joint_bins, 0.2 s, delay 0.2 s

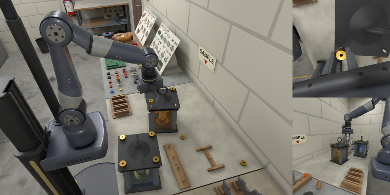R joints 2 14 98 0 68 -99, 417 -13 1073, 0 0 -100, 99 12 0, 24. Torso joints 535. Base. Camera 257 -685 1652, 16 76 -63, 97 -24 -5

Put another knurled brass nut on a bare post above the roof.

128 131 131 128 122 128 1 128 128 128 128
